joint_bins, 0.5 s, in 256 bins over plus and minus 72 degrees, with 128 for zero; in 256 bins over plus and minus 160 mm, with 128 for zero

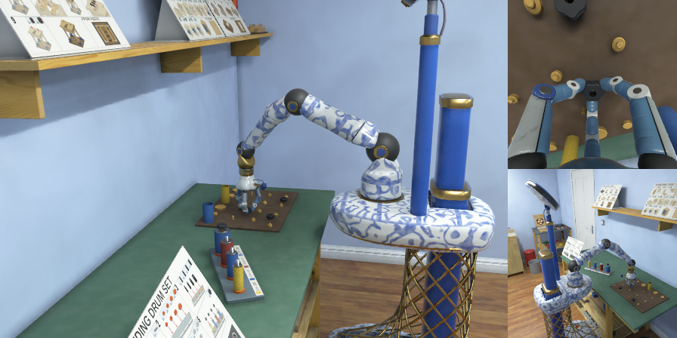R joints 5 57 -15 81 19 44 -61, 589 -134 35, 0 1 -100, 83 55 0, 24, tips 0 -19 146, 17 10 146, -18 10 146. Torso joints 534. Base. Camera 43 1728 772, 26 -93 -28, -97 -26 -3

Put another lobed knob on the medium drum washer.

120 115 131 138 121 130 123 16 128 129 128 127 126 126 129 127 127 128 128 128 128
